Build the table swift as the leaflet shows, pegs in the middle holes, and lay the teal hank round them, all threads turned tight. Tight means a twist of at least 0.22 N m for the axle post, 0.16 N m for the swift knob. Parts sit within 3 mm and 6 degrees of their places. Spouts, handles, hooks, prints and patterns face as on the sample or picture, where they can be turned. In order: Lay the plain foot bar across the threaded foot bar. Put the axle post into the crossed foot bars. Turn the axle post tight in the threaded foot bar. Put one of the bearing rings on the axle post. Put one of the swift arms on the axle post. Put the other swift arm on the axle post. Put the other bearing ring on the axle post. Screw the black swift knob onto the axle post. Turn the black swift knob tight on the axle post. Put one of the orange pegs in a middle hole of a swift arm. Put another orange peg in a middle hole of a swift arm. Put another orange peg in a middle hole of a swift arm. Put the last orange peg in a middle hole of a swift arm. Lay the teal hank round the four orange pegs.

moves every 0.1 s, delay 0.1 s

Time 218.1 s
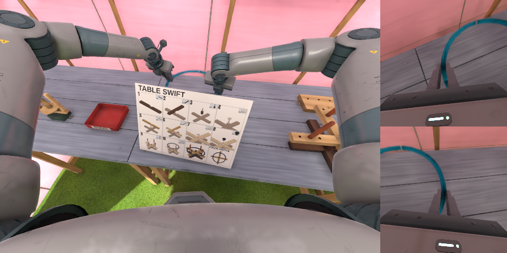C556 R541623390518587547593501462016e606542332 L471623419519587546592500461016e403534329

R502429498 L498429499
R501428498 L498428499
R501428498 L498428499
R502428498e497463492 L498428499
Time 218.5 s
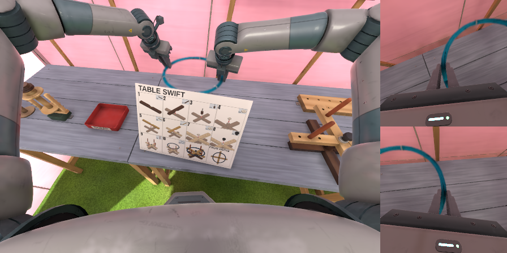C556 R541599390518587547593501462016e608526329 L471599419519587546592500461016e401520326

R502429498e496462491 L498429499
R502430498 L498430499
R501436498 L498436499
R502443498 L498444499e509477494
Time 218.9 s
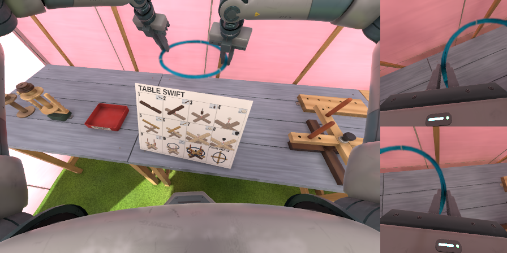C556 R541576390518587547593501462016e608515326 L471576419519587546592500461017e402510323

R502456498 L498456499
R502467498 L498467499
R501480498 L498480499
L498489500
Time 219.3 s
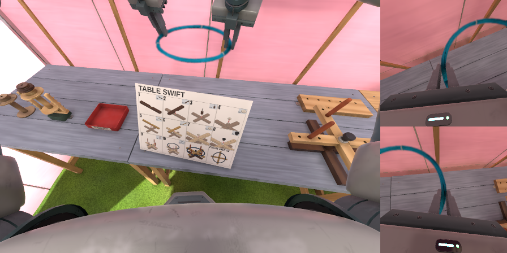C556 R541563390518587546593501462016e607509324 L471563419519587546592500461017e404505321

R501495499
hold
hold
hold
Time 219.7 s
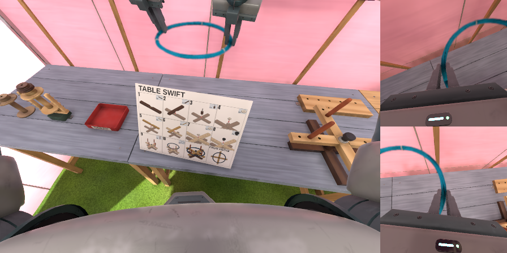C556 R541562390518587546593501462016e606509324 L471562419519587546592500461016e404505321

B498498498
B491492491
B481484482
B471476473
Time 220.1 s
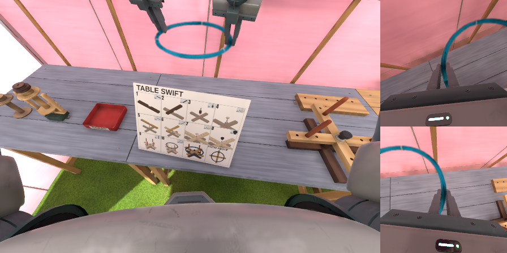C557 R541562389519587546593500462016e608508322 L471562418520587545592499461016e406504319

B463469465
B456463459
B452460455
B450459453
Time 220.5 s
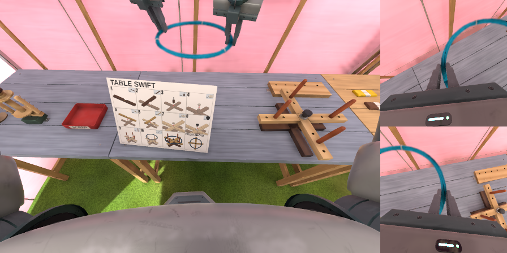C556 R541561389518587547593501462016e603508327 L471561418520587546592500461016e400504321

B450460452
B452462454
B456465458
B462469464
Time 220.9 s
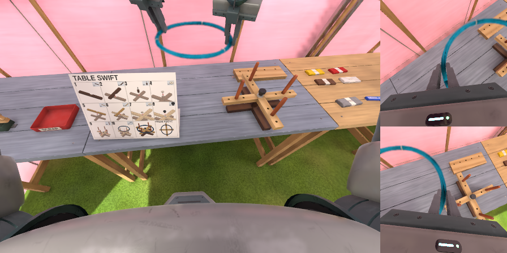C556 R541561390518587547593501462016e606509324 L471561419519587546592500461016e403505321

B471475472
B481483481
B491492490
hold
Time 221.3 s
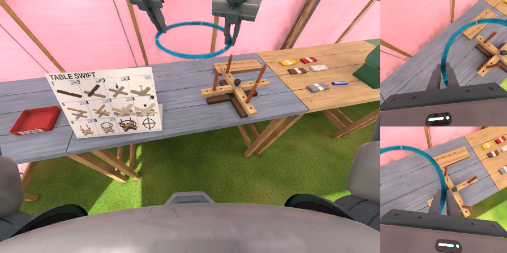C556 R540561390518587547593501462016e604509325 L470561420519587546592500461016e403505322

hold
hold
hold
hold
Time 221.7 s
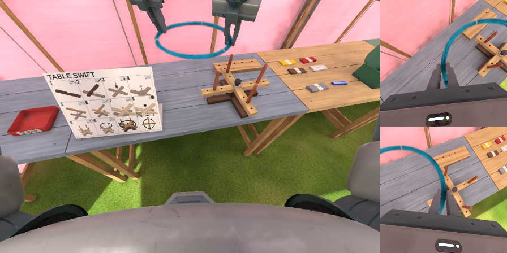C556 R541562390518587546593500462016e607509323 L471562419520587546592500461016e405505321

hold
hold
hold
R508502498 L509502499500501500500
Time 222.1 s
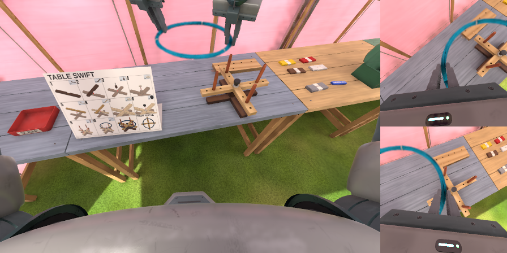C556 R541561390518587547593501462016e606509324 L471562419519587546592500461016e404505321

R519504495500501500500 L520504498
R535509493500502500500 L537508498500502500500
R547512491500503500500 L550512498500503500500
R555515490500504500500 L558515498500503500500
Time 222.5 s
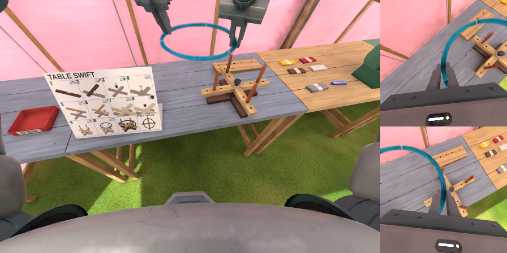C556 R550564388519587546592501461016e614511321 L480564419520587545591499460016e410506324

R558516489500504500500 L562516498501504500500
R559517489500505500500e542515474 L563516498501504500500
R559517489500505500500 L564516498501504500500
R559517489500505499500 L564517498500504500500
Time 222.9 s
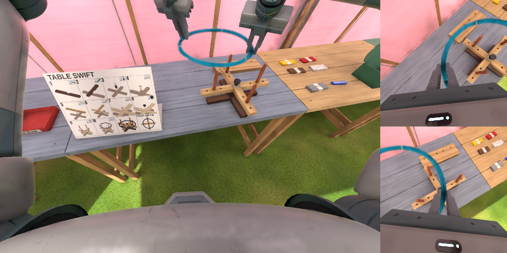C556 R566569386520587546591501458016e625515315 L497569419522587545590500456016e420508327

R559516489500505499500 L563517498500504500500
R559517489500505499500 L563517498500504500500
R557518489500505500500 L561518498500504500500
R549521491500504500500 L553521498
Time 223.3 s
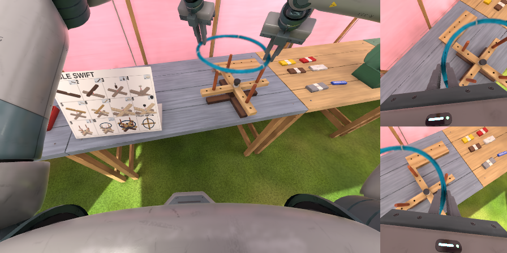C556 R587576382523587544588501453016e640523302 L521575419524587543588500452016e441514332

R539523492500504500500 L543523498501503500500
R524523494500503499500e513513487 L527523499e527517502
R512520496 L514520499501502499500
R504512497 L504513499
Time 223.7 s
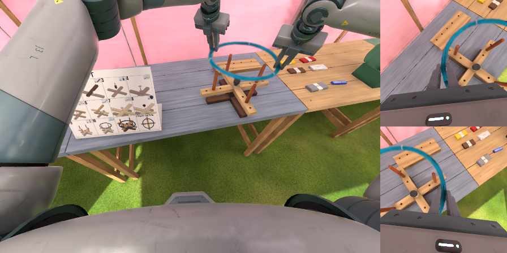C556 R597583381524587544587501450016e646528296 L532583419525587543586500449016e451519333

R500506498
hold
R500499498500501500500
hold
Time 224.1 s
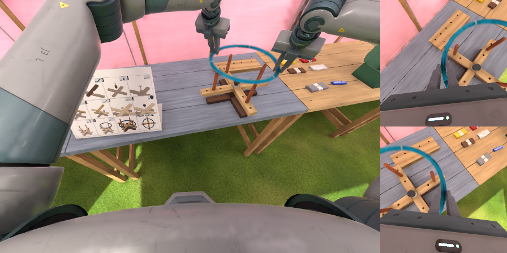C556 R598585380525587544587501450016e646529296 L533585419526587543586500449016e451519333

hold
hold
hold
R499499499
hold
R499499499
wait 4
R498498499 L498498498
hold
hold
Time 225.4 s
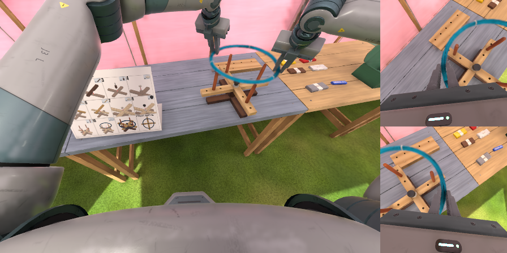C556 R598585380525587543586501450016e646529296 L533585419526587543586500449016e451519333

hold
hold
R501506500 L500507499
R503515501 L502516500
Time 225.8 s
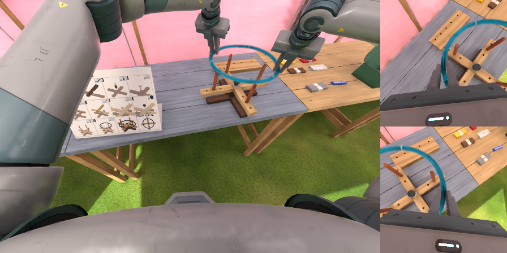C556 R598585380525587543586501450016e646529296 L532585419526587543586500449016e451520333

R503527501 L502528501
R502534500 L501535501
R501539499 L500539500
R500541499e500516504 L498541499
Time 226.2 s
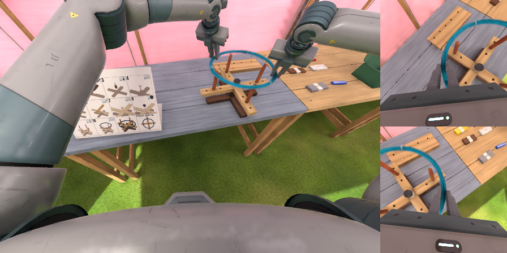C556 R599594381525587543586501450016e647532296 L533594420526587543586500449016e452524334

R499542498e500516504 L498542498
R499540498e500516504 L498540498
R499534498e499513504 L498534498
R500527498 L499526498
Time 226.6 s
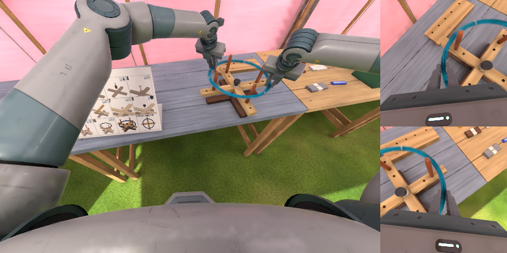C556 R599609381525587543586501450016e647539298 L533609419526587543586500449016e452533336

R499520499 L499520499
R499517498 L499517498
R499516499 L498516498
R499514499 L499515498
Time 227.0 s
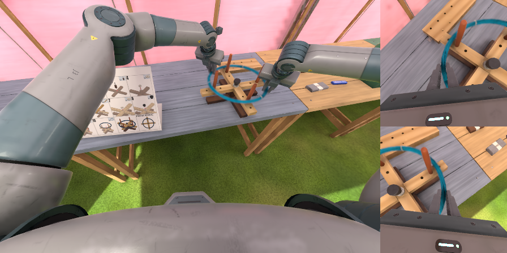C556 R599615381525587543586501450016e647541298 L533615419526587543586500449016e453536336

R499510499 L499510499
hold
hold
hold
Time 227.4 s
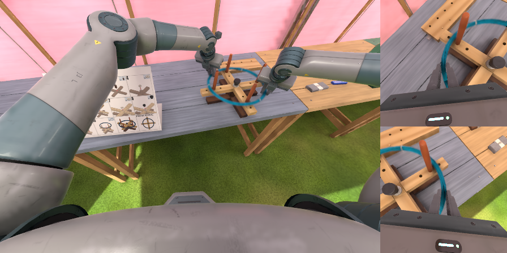C556 R599618381525587544586501450016e647542299 L533618420526587543586500449016e453538336

R499499498 L499499497
R499499497 L498499496
hold
R499499497500500500500
hold
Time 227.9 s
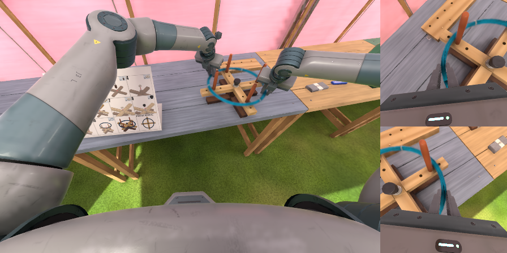C556 R599618380525587544586501450016e647542298 L533618419526587543586500449016e452537336

hold
hold
R500499499500500500520 L499499499500500500519
hold
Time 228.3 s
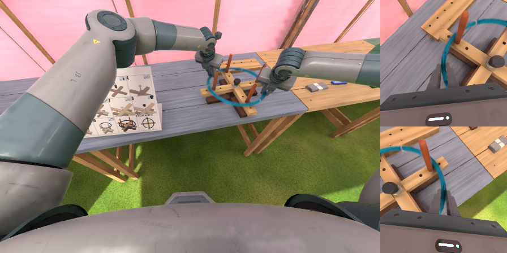C556 R599618380525587544586501450027e647542298 L533618419526587543586500449030e452537336

hold
hold
L499498498
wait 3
R499489499 L498489499
R500479498 L497479499
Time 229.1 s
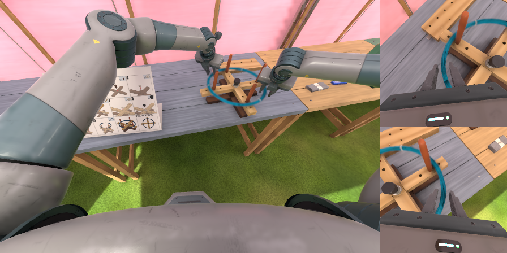C556 R599618380524587544586501450036e647542298 L533618419526587543586500449035e452537336

R502466497 L496467500
R504459495e503483493 L494459501
R505455494 L492455502
R507453493 L490453504
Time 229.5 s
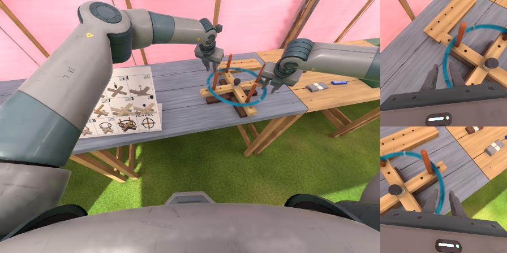C556 R600608380524587544586501450036e648537295 L532608419526587543586500449035e451531336

R510451491 L487450505
R513449490 L485449506
R513455490 L484455506
R511464491 L486464505e500486498
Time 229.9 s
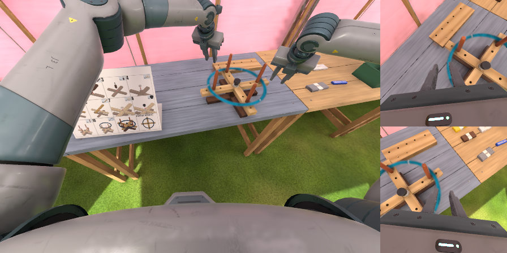C556 R603593377524587544586501450036e651533290 L528593421526587543586500449035e448524334

R507478493 L490478503
hold
R501496498
hold
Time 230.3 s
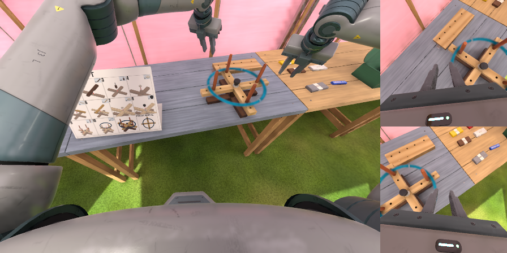C556 R606586376524587544587501450036e652532289 L525586423526587543586500449035e447521334

hold
hold
hold
hold
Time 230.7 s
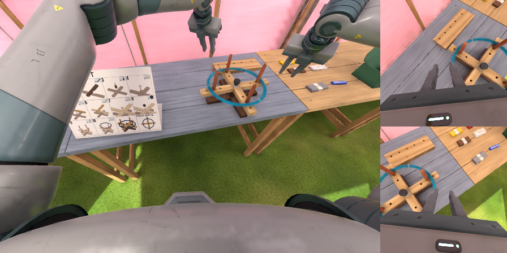C556 R606586376525587544586501450036e652531288 L525586423526587543586500449035e447521334

L499499499
hold
hold
hold
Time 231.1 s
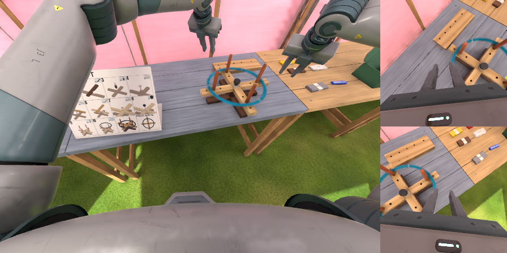C556 R606586376525587544586501450036e652531288 L525586423526587543586500449035e447521334

done
